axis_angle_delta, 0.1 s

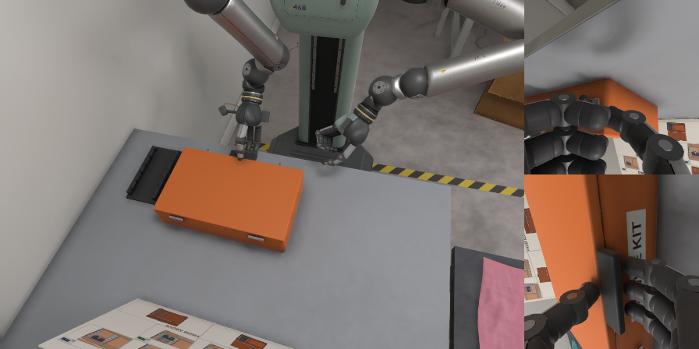R 486 -135 83, 79 2 -62, -62 1 -79, 21, tips 0 -20 145, 23 18 147, 0 18 147, -23 18 147. L 444 98 76, 57 -48 -67, 63 77 -1, 0, tips 0 0 144, 23 -11 108, 0 -11 108, -23 -11 108. Base. Camera 1038 165 896, -51 -23 -83, -29 95 -9

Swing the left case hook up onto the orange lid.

right position: 0.0 0.0 0.0; gripper: 2.0; thumb: 0.0 0.0 0.0; index: 0.0 0.0 0.0; middle: 0.0 0.0 0.0; ring: 0.0 0.0 0.0
left position: 0.1 -1.1 -1.0; rotation: -0.03 -0.08 1.00 7.5; thumb: 0.0 0.0 0.0; index: 0.0 0.0 0.0; middle: 0.0 0.0 0.0; ring: 0.0 -0.1 0.0
base: 0.0 0.0 0.0
